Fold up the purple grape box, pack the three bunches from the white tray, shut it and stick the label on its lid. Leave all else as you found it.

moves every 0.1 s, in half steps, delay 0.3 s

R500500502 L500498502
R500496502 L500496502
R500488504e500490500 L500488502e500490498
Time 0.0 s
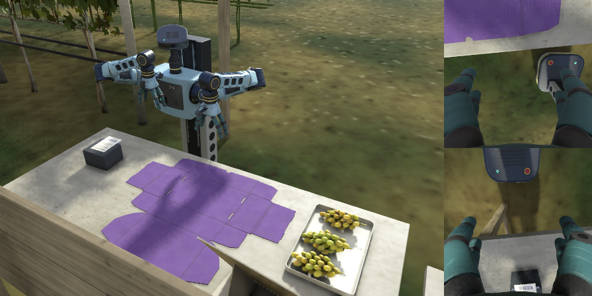C532 R415677640500600500581500441112t519434631i519566631m481566631r481434631e352651672 L490680573500600500419500559112t519566631i519434631m481434631r481566631e540644628

R500478504e500478500 L500478504e500478500
R500466504e500466500 L500464504e500466500
R500454504e502456500 L500452504e500456500
R500442502e502448500 L500442502e498450498
R500438502e504444498 L500438502e498446498
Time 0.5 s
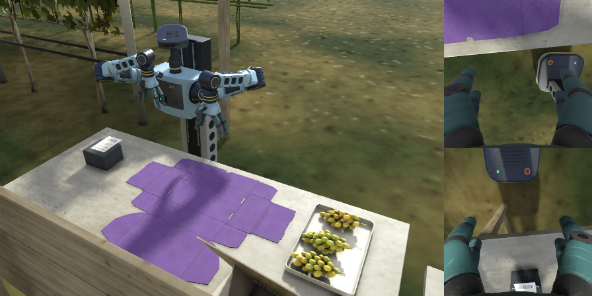C532 R415676640500600500581500441112t519434631i519566631m481566631r481434631e352649672 L490678573500600500419500559112t519566631i519434631m481434631r481566631e540643627

R500438502e502444498 L500438502e498444498
R500440502e502444500 L500438504e498442498
R500444502e500446500 L498444504e500444500
R500446504e500446500 L498444504e500446500
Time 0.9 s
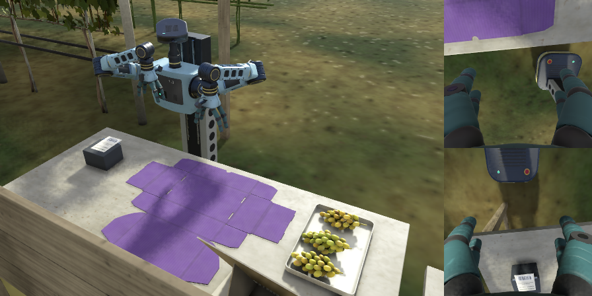C532 R415667640500600500581500441112t519434631i519566631m481566631r481434631e353641672 L490670573500600500419500559112t519566631i519434631m481434631r481566631e539635627

R500446504e500446500 L500446502e500448498
R498444504e500446500 L500442502e500446498
R498446502e500446500 L500444502e500446498
R500446502e500446500 L500444504e500446500
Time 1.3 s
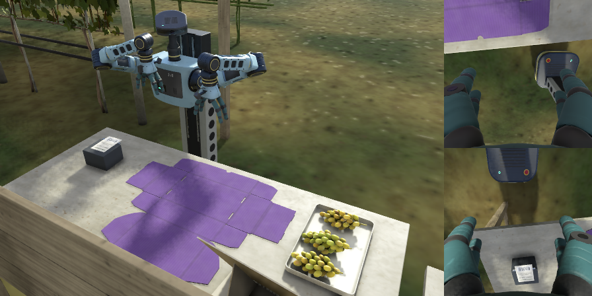C532 R416657640500600500581500441112t519434631i519566631m481566631r481434631e353632672 L490660573500600500419500559112t519566631i519434631m481434631r481566631e539626628

R500448502e500448498 L500448504e500448500
R500446504e502448498 L500446504e500446500
R500444504e500448498 L500444502e500446498
R500444504e500444500 L500442502e500444498
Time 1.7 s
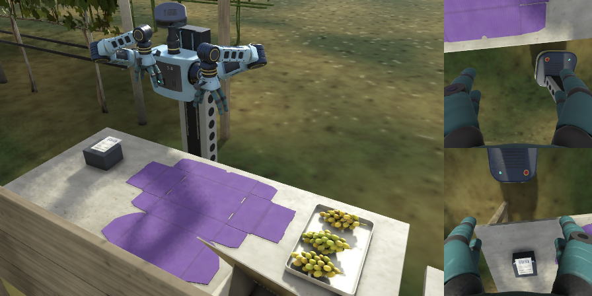C532 R415648640500600500581500441112t519434631i519566631m481566631r481434631e353623673 L490651573500600500419500559112t519566631i519434631m481434631r481566631e539617627

R500442504e500442500 L500442502e500444498
R500442502e500442500 L500442504e500444500
R500442502e500444500 L500442504e500444500
R500444502e500446500 L498442504e498444500
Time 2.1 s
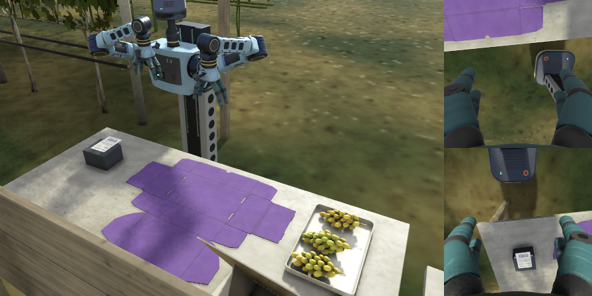C532 R415639640500600500581500441112t519434631i519566631m481566631r481434631e353614672 L490642573500600500419500559112t519566631i519434631m481434631r481566631e539608627

R500448504e500448500 L498446504e500448498
R500448504e500448500 L500448504e500448498
R498452504e498450500 L500452504e502450498
R500460504e496454498 L500458502e502452500
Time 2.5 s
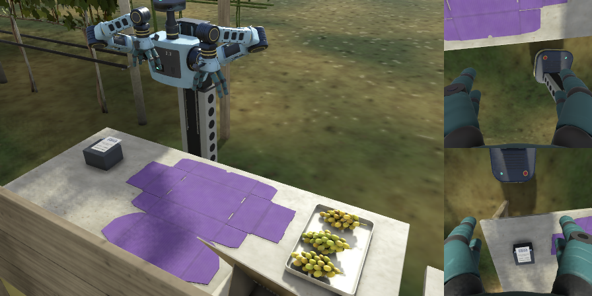C532 R416631640500600500581500441112t519434631i519566631m481566631r481434631e353604672 L490633573500600500419500559112t519566631i519434631m481434631r481566631e539598628

R500472504e498466498 L500470502e502464498
R500484504 L500482502
hold
hold
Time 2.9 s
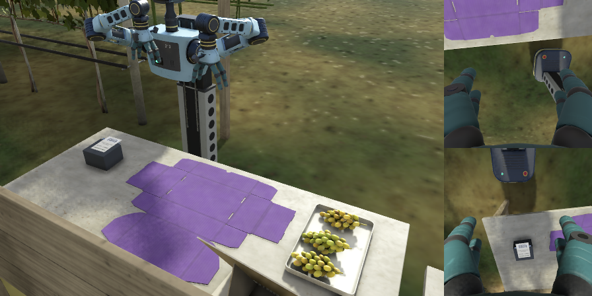C532 R415622640500600500581500441112t519434631i519566631m481566631r481434631e352596672 L490624573500600500419500559112t519566631i519434631m481434631r481566631e540590628

hold
hold
B500503500
B501508501
B503514502
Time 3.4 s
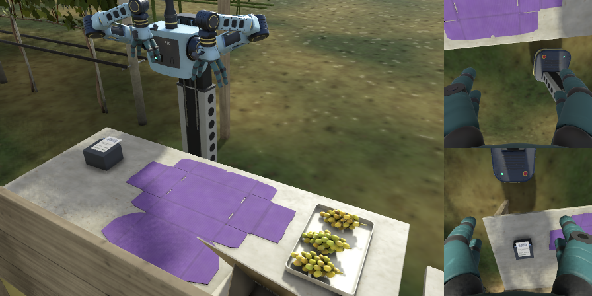C532 R415620640500600500581500441112t519434631i519566631m481566631r481434631e352593672 L490622573500600500419500559112t519566631i519434631m481434631r481566631e540587627

B504520503
B504527503
B505533504
B506538504
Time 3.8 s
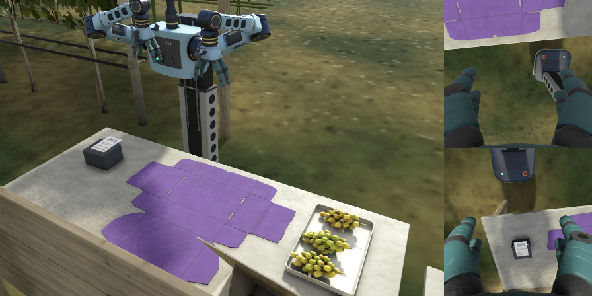C532 R418620638500600500581500441112t519434631i519566631m481566631r481434631e355593670 L493622570500600500419500559112t519566631i519434631m481434631r481566631e542587626

B507543505
B508547505
B509552506
B509555507
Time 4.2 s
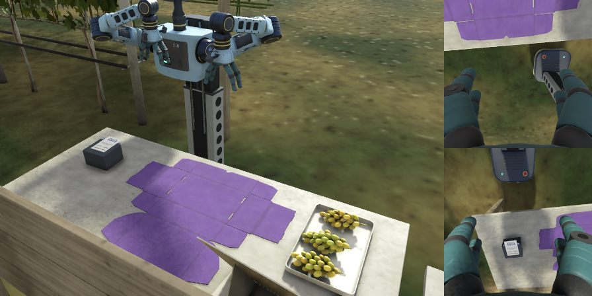C532 R429620627500600500582500442112t519434631i519566631m481566631r481434631e364593660 L505622561500600500418500558112t519566631i519434631m481434631r481566631e552587617

B509559507
R502498502 B510561507
B510563508
B510564508
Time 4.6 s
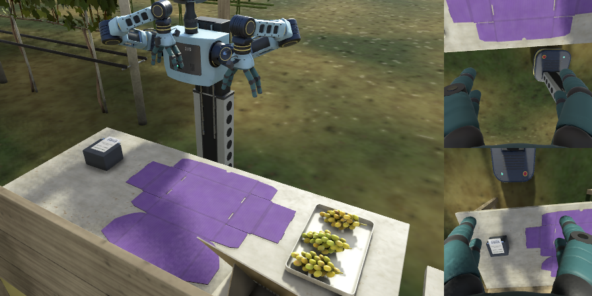C532 R446620611500600500583500444112t519434631i519566631m481566631r481434631e380593643 L523622546500600500417500556112t519566631i519434631m481434631r481566631e569587604

B510565508
B511565507
B511564508
B510563508
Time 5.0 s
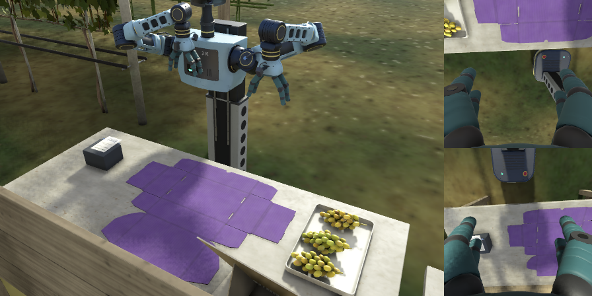C532 R467620592500600500584500446112t519434631i519566631m481566631r481434631e400593623 L546622528500600500416500554112t519566631i519434631m481434631r481566631e590587588

B510561507
B510559507
B509556507
B508553506
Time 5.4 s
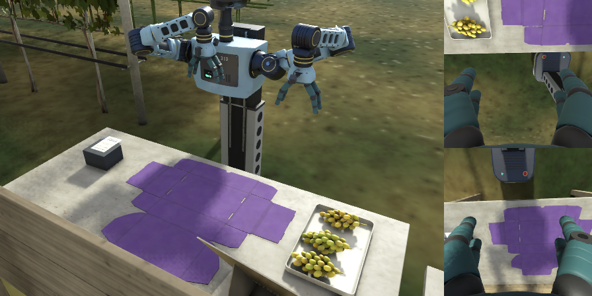C532 R489620573500600500585500448112t519434631i519566631m481566631r481434631e421593603 L569622511500600500415500552112t519566631i519434631m481434631r481566631e611587572

B508548505
B507544505
B506539505
B505534504
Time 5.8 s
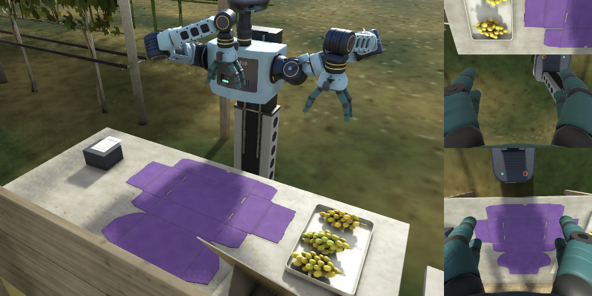C532 R508620557500600500586500449112t519434631i519566631m481566631r481434631e440593585 L589622497500600500414500551112t519566631i519434631m481434631r481566631e631587558

B505527503
B504521503
B503516502
B501510501
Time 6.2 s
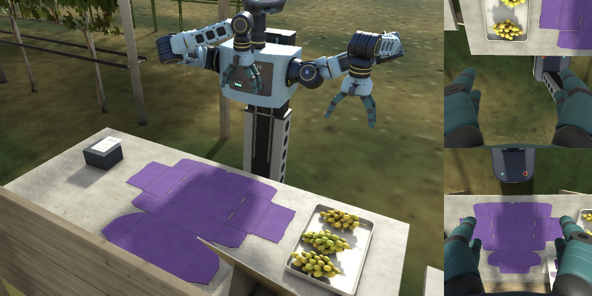C532 R521620547500600500587500450112t519434631i519566631m481566631r481434631e453593573 L603622488500600500413500550112t519566631i519434631m481434631r481566631e645587549

hold
hold
hold
hold
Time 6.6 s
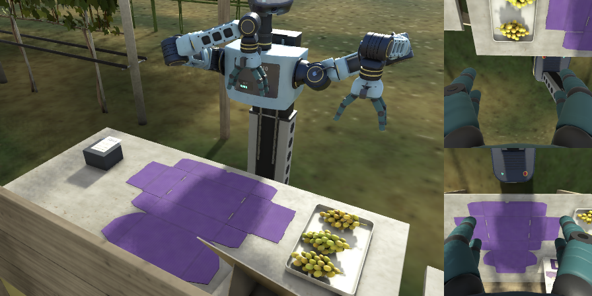C532 R526620543500600501587500451112t519434631i519566631m481566631r481434631e459593568 L608622484500600500413500549112t519566631i519434631m481434631r481566631e651587545

hold
hold
hold
hold
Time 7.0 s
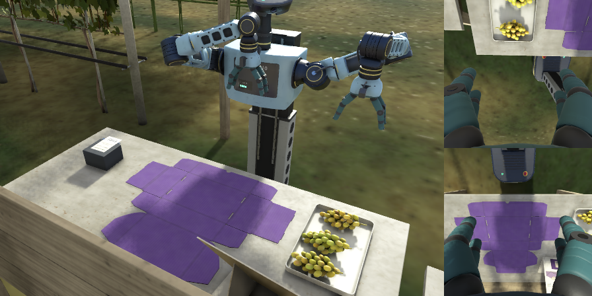C532 R526620543500600500587500451112t519434631i519566631m481566631r481434631e459593568 L607622485500600500413500549112t519566631i519434631m481434631r481566631e651587545

hold
R502500504500502498500
R510500507505506492500
R523500514511514481500e494510500
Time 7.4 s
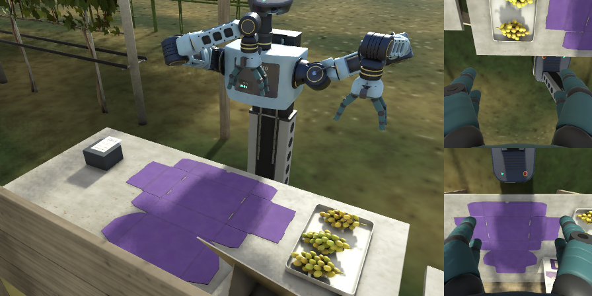C532 R526620543500600500587500451112t519434631i519566631m481566631r481434631e459593568 L608622485500600500413500549112t519566631i519434631m481434631r481566631e651587545

R540498525523526466500e488518499
R558490534536538453500e482522501
R573474542551552440500e476530502
R583450542570566429500e472538504
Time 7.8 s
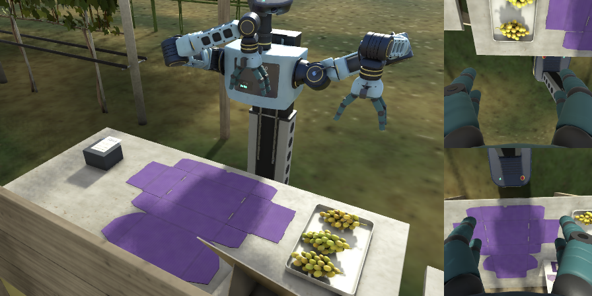C532 R528620544506600504585497447112t519434631i519566631m481566631r481434631e459594568 L608622485500600500413500549112t519566631i519434631m481434631r481566631e651587545

R589418539594580421500e465550505
R586382529618586419500e463554507
R571360515644582421500e463558509
R554360500664572428500e463568511
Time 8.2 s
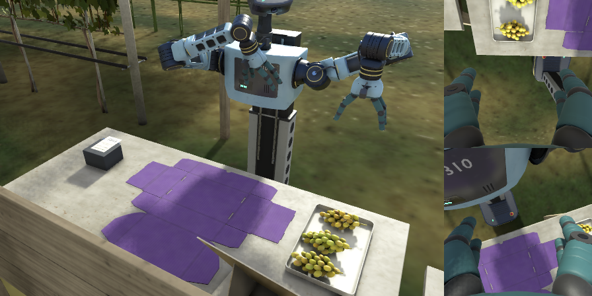C532 R542615551543587524562491422112t519434631i519566631m481566631r481434631e456598568 L608622485500600500413500549112t519566631i519434631m481434631r481566631e651587545

R536376475681560436500e463574515
R517400435697552443500e465584517
R495436385715548448500e464584523
R475490330730548455500e468586528
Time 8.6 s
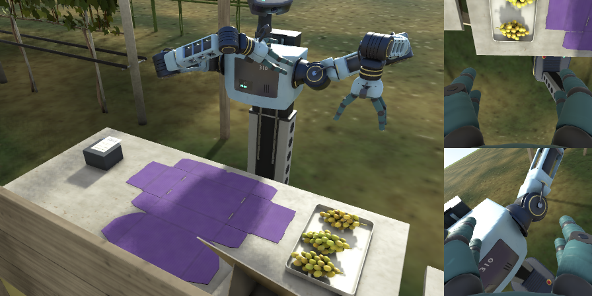C532 R555592554586528542527544414112t519434631i519566631m481566631r481434631e450606570 L608622485500600500413500549112t519566631i519434631m481434631r481566631e651587545

R456566290740550462500e467582534
R441656279747552471500e469576538
R434748312748550479500e471572542
R427812374744548488500e472568546
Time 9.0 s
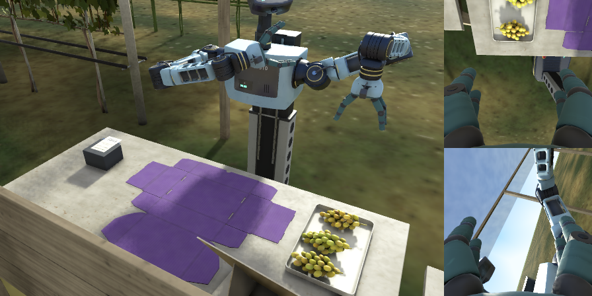C532 R555581533593465506535594501112t519434631i519566631m481566631r481434631e444619573 L608622485500600500413500549112t519566631i519434631m481434631r481566631e651587545

R403820428719556499500e477554544
R367788460686564512500e475532542
R329740479655574524500e477516536
R305698499632580530500e480506531
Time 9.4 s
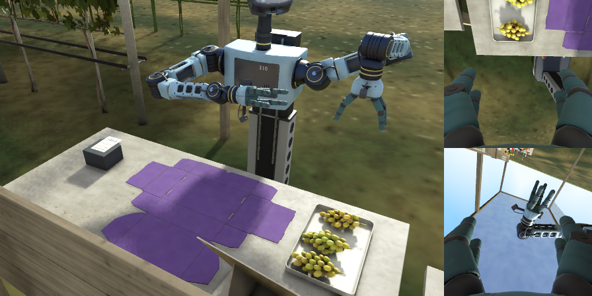C532 R543620501581495442558518579112t519434631i519566631m481566631r481434631e440631580 L608622485500600500413500549112t519566631i519434631m481434631r481566631e651587545

R299666529618582531500e482502529
R305636557608580530500e484500525
R320608579598576530500e486500523
R339582590588570529500e489500519
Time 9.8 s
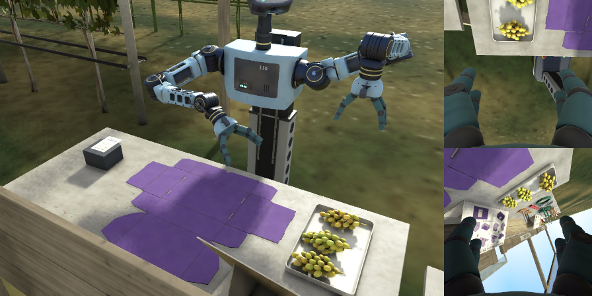C532 R516662498552559438585467540112t519434631i519566631m481566631r481434631e435636587 L608622485500600500413500549112t519566631i519434631m481434631r481566631e651587545

R360560594576562526500e491498515
R383540591564554525500e491498515
R403526583554546522500e493498512
R424514570543536517500e495500510
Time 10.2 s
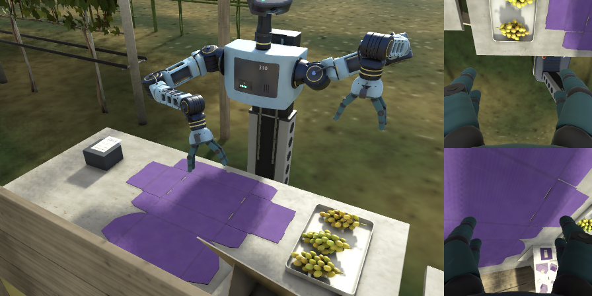C532 R486681511519592467595474483112t519434631i519566631m481566631r481434631e433636592 L608622485500600500413500549112t519566631i519434631m481434631r481566631e651587545

R444508554533526515500e498500504
R463502535521518510500
hold
hold
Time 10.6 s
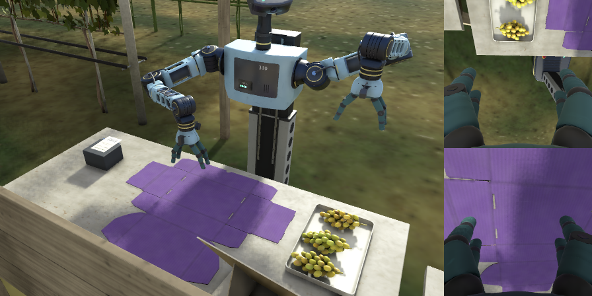C532 R471685523505599491590492457112t519434631i519566631m481566631r481434631e431636595 L608622485500600500413500549112t519566631i519434631m481434631r481566631e651587545

R498500504
hold
hold
hold
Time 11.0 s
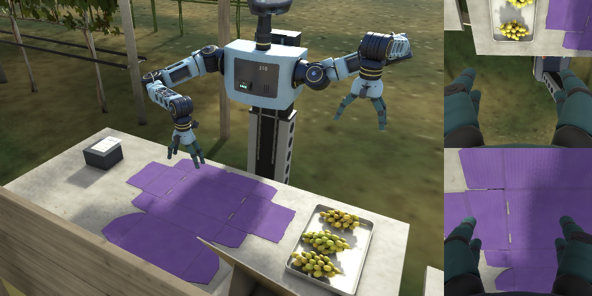C532 R467686528500600500586500449112t519434631i519566631m481566631r481434631e431636595 L608622485500600500413500549112t519566631i519434631m481434631r481566631e651588545

hold
R500498504
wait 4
L496502502500500502500
L482510503501498510500
L460522501502494522500e505512492
L432534503505488537500e507520490
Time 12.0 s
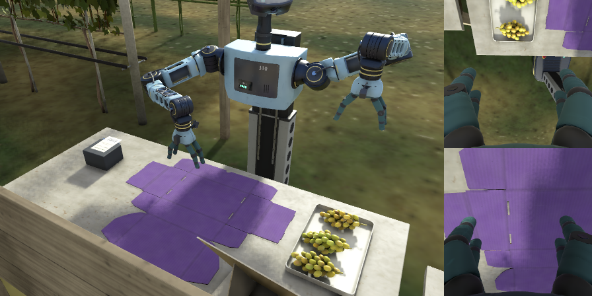C532 R467686528500600500586500449112t519434631i519566631m481566631r481434631e431636596 L608622485500600500413500549112t519566631i519434631m481434631r481566631e651588545

L401544505510480553500e509530485
L371546508519472568500e510542479
L342538514530464581500e510554471
L320522520543454592500
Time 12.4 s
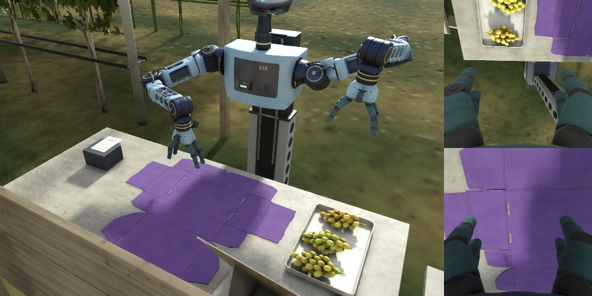C532 R467686528500600500586500449112t519434631i519566631m481566631r481434631e431636596 L600626484486599502412487546112t519566631i519434631m481434631r481566631e652589544

L303498527561444601500
L299472529582436605500e501578458
L304450523607430602500e494582451
L316440514631428596500e486586445
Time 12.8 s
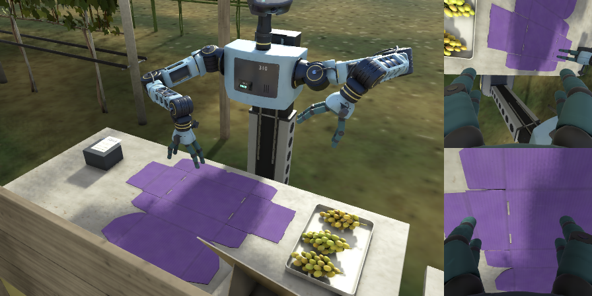C532 R467686528500600500586500449112t519434631i519566631m481566631r481434631e431636596 L573632487443582511421443521112t519566631i519434631m481434631r481566631e653597539

L334446499654426586500e474584442
L352468491675428569500e467584439
L367510488693434551500e457580437
L384552467686434534500
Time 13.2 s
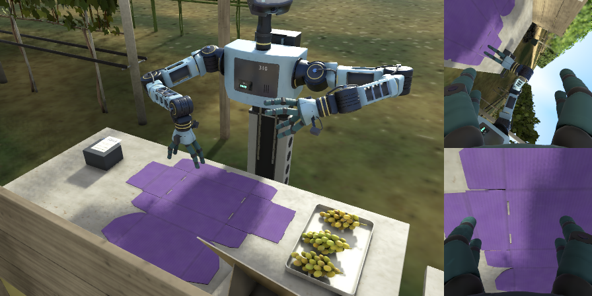C532 R467686528500600500586500449112t519434631i519566631m481566631r481434631e431636596 L540624490405528514469419451112t519566631i519434631m481434631r481566631e652610532

L404586416655426516500e423570426
L425618378621418489500e408564423
L443652379599422463500e397556426
L454680422589436441500e391548434
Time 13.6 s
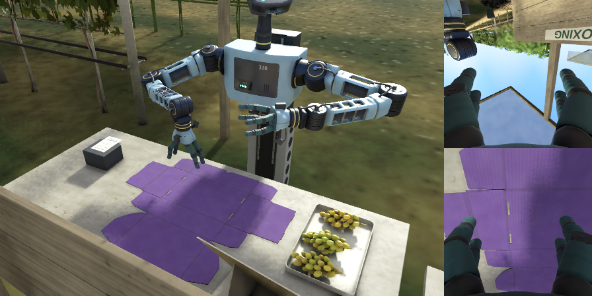C532 R467686528500600500586500449112t519434631i519566631m481566631r481434631e431636596 L518624485401498485515503401112t519566631i519434631m481434631r481566631e646623522

L465688479582452426500e382532439
L475680532577468416500e382524447
L491660571571482411500
L503630598563496413500
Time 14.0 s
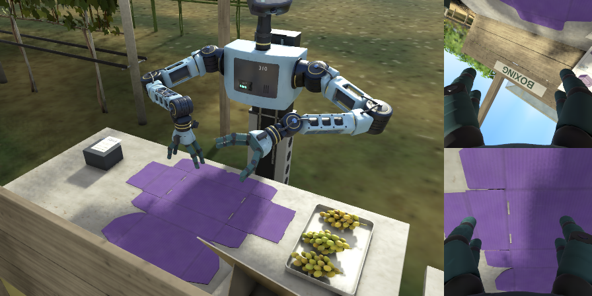C532 R466686528500600500586500449112t519434631i519566631m481566631r481434631e431636596 L508650466418534454557546432112t519566631i519434631m481434631r481566631e630633510

L516598610555506416500
L526568610548512421500
L530544601540516429500
L532524587533516440500
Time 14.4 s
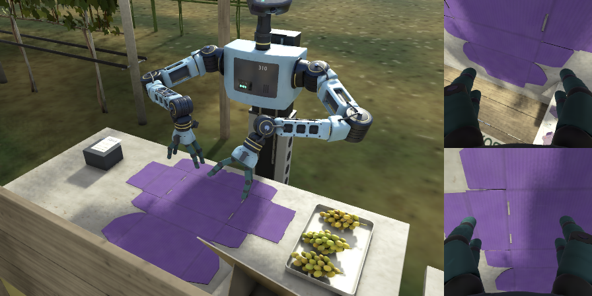C532 R466686528500600500586500449112t519434631i519566631m481566631r481434631e430636596 L507677477452582470584533456112t519566631i519434631m481434631r481566631e612637502

L529512568526516452500
L524504550519512463500
L516500531512508477500
hold
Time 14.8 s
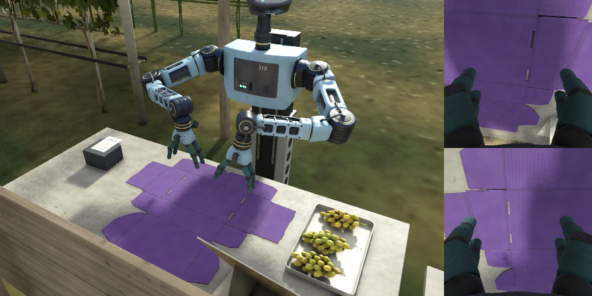C532 R466686528500600500586500449112t519434631i519566631m481566631r481434631e430636596 L513685493487599493588509453112t519566631i519434631m481434631r481566631e598636500

L504498506
hold
hold
hold
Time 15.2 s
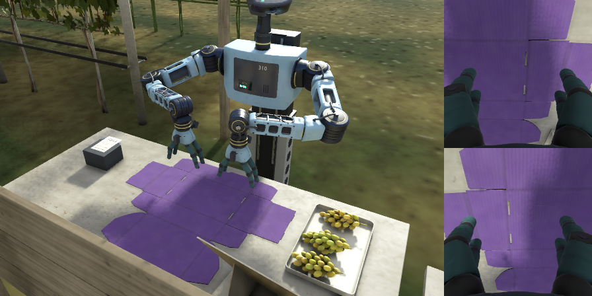C532 R466686528500600500586500449112t519434631i519566631m481566631r481434631e430636596 L516686499500600500586500449112t519566631i519434631m481434631r481566631e593636499

hold
hold
L502498504
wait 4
R502524502t500512500i500488500m500488500r500512500 L502524500t500488500i500512500m500512500r500488500
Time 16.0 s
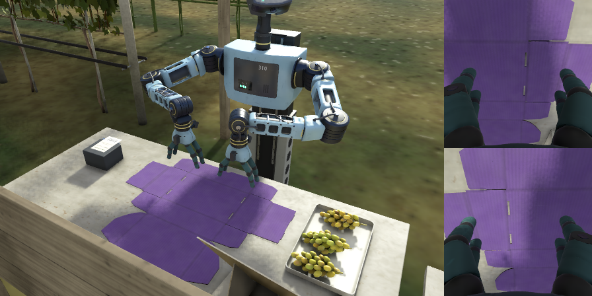C532 R466686528500600500586500449112t519434631i519566631m481566631r481434631e430636596 L516686499500600500586500450112t519566631i519434631m481434631r481566631e593636499

R500550502 L502550500
R500572502t500511500i500489500m500489500r500511500 L502572500t500489500i500511500m500511500r500489500
R500576500t500502501i500497501m500496501r500504501 L502578502t500498501i500504501m500504501r500496501
R502578502t500514501i500479501m500479501r500521501 L502578502t500486501i500521501m500521501r500479501e495524508
R502576502t500503500i500496500m500496500r500504500 L502576502t500497500i500504500m500504500r500495500
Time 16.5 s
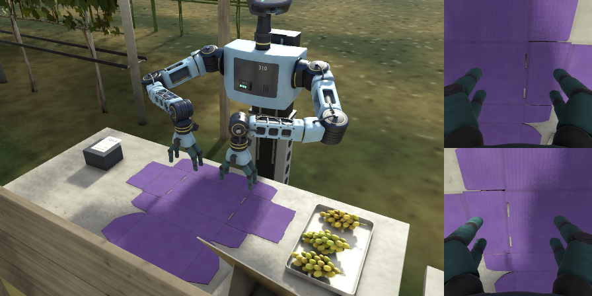C532 R466691528500600500586500449095t519445631i519556632m481556632r481444632e431637596 L516690499500600500586500450095t519555631i519444632m481444632r481556632e593637500

R502566502t500514500i500478500m500478500r500522500 L500566502t500486500i500522500m500522500r500478500
R500556502t500496498i500506498m500507498r500493498 L500556502t500504498i500493498m500493498r500507498
R500540502 L502540502t500505499
R500526502 L502526502
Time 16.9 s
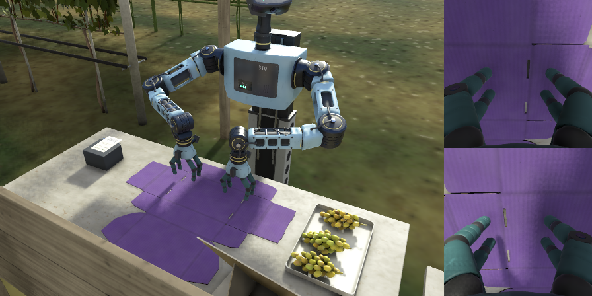C532 R466704528500600500586500449075t519453632i519545633m481544633r481456633e432642596 L516704499500600500586500450075t519547632i519455633m481455633r481544633e592641501

R498514504t500497500i500506499 L498514504
R493506508 L494506506i500498500m500498500
R485506511i500502500m500501500 L485506509
R477506514i500502500r500497500 L479506514t500499500r500502500
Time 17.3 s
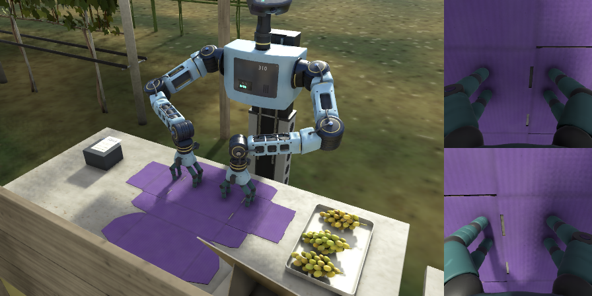C532 R466710528500600500586500449082t519450631i519548631m481549631r481452631e433645597 L516710499500600500586500449083t519550631i519451631m481451631r481548631e592644502

R471506518t500498500 L471506518m500499500
R468506520t500497500 L468506520i500496500
R473506518i500499500 L473506516t500497501i500495500r500499501
R479506514m500499500 L479506512i500494500r500498501
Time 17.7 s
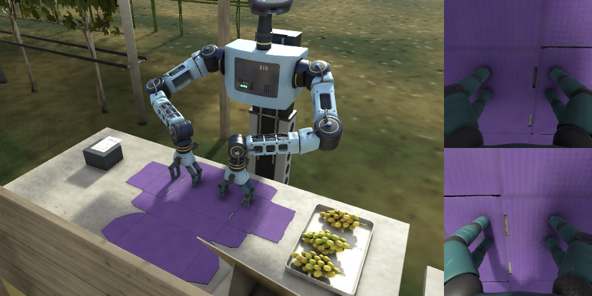C532 R464710529500600500586500449084t519451631i519552631m481551631r481449631e433645598 L514710500500600500586501449084t518553631i519452631m481450631r481552631e590645503

Rt500496500 L487506509i500493500r500497501
R492506505i500499500 Lt500496500
Ri500498500 Li500501500m500504500r500495501
Lt500493501i500509501m500510501r500489502
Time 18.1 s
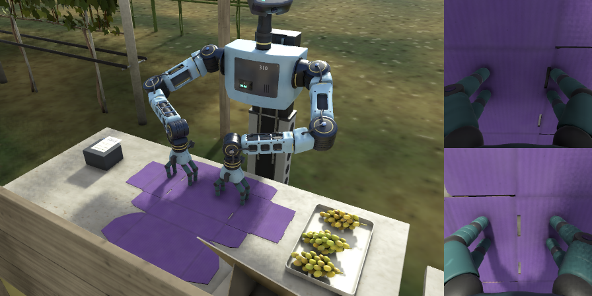C532 R461710531500600500586500449084t519451631i519552631m481551631r481449631e431644601 L510710502500600501586501449084t518553631i519452631m481450631r481553631e586645503

Rt500496499m500498500 Lt500491501i500513501m500514501r500484501
Lt500493501i500509501m500509501r500488501
R496498506t500511500i500487500m500487500r500512500 L504498502t500487500i500523498m500519499r500478499
R495482510r500512500 L512480501t500477497i500539491m500536492r500462493
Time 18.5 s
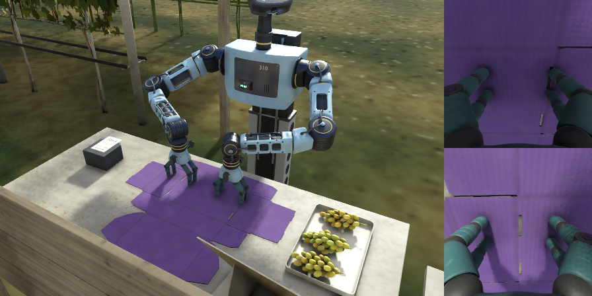C532 R460710532500600500586500449084t519450631i519551631m481551631r481449631e431644601 L510710503500600500586500449081t518549631i519452632m481453631r481552631e585646503

R495468514t500513500i500487500m500487500r500513500 L520464502t500468493i500549482m500546484r500451485
R497456518498500498500t500512500i500487500m500488500r500512500 L528450502502500502500t500465488i500544477m500544478r500455479
R496454526496500494500t500512500i500488500m500488500r500512500 L538452503504500506500t500471488i500531482m500531482r500468482
R494460532495500490500t500512500i500488500m500488500r500512500 L548462504507500513500t500505506i500483513m500488509r500510508
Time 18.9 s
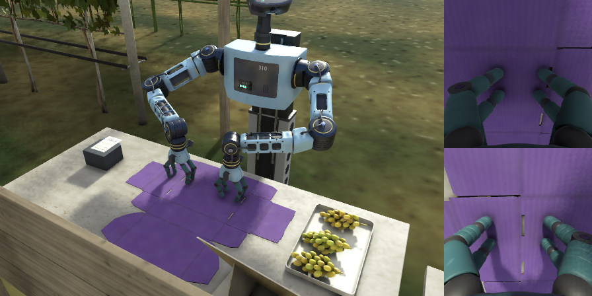C532 R459709532500600500586500449067t519458631i519541631m481542631r481458631e431644602 L510709503500600500586500449033t518530631i519480629m481479629r481524630e586645503

R489468535491500485500t500512500i500488500m500488500r500512500 L558474500511500519500t500506506i500481513
R487478543490500479500t500512500i500488500m500488500r500512500 L568484501516500525500i500484510m500489506r500509505
R486486551486500473500t500505500i500495500m500494500r500506500 L576490500518500529500t500501501i500490504m500494502r500505502
R486492549486500473500t500512496i500482494m500482494r500518494 L568494501516500527500m500498501r500502501
